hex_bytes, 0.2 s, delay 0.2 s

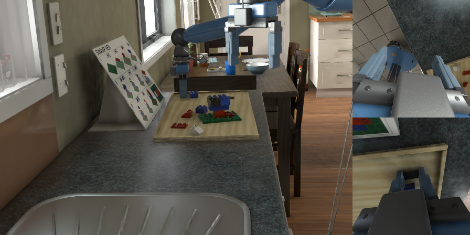R 6 420 1932, 0 100 0, 1 0 100, 31. L 157 167 1064, 0 100 0, -75 0 66, 94. Base. Camera 1342, -1 26 97, 100 6 0

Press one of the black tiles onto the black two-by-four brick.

7FA7D977E800800800FF1800800800800800800000800800800
